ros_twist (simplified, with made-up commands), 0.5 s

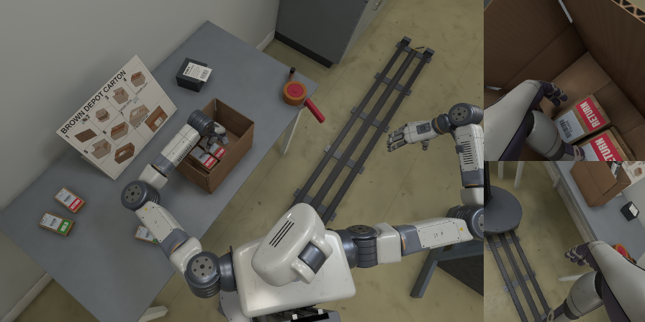R 380 -546 234, -4 -17 -98, 23 96 -17, 96, tips 15 -12 123, 21 106 124, 4 107 125, -12 107 122, -28 104 102. L 582 141 76, -21 23 -95, -65 70 31, 79, tips 15 1 125, 24 -94 125, 6 -94 125, -10 -41 65, -22 -40 58. Base. Camera 8 160 1227, 39 -10 -92, -17 -98 3

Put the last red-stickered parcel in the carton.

right_twist: {linear: {x: 0.000, y: 0.000, z: 0.000}, angular: {x: 0.00, y: 0.00, z: 0.00}}
right_gripper: {position: 0.096}
right_thumb: {thumb_x: 0.000, thumb_y: 0.000, thumb_z: 0.000}
right_index: {index_x: 0.000, index_y: 0.000, index_z: 0.000}
right_middle: {middle_x: 0.000, middle_y: 0.000, middle_z: 0.000}
right_ring: {ring_x: 0.000, ring_y: 0.000, ring_z: 0.000}
right_little: {little_x: 0.000, little_y: 0.000, little_z: 0.000}
left_twist: {linear: {x: -0.001, y: -0.001, z: 0.205}, angular: {x: 0.00, y: 0.00, z: 0.00}}
left_gripper: {position: 0.079}
left_thumb: {thumb_x: 0.000, thumb_y: 0.000, thumb_z: 0.000}
left_index: {index_x: 0.000, index_y: 0.000, index_z: 0.000}
left_middle: {middle_x: 0.000, middle_y: 0.000, middle_z: 0.000}
left_ring: {ring_x: 0.000, ring_y: 0.000, ring_z: 0.000}
left_little: {little_x: 0.000, little_y: 0.000, little_z: 0.000}
cmd_vel: {linear: {x: 0.000, y: 0.000}, angular: {z: 0.000}}
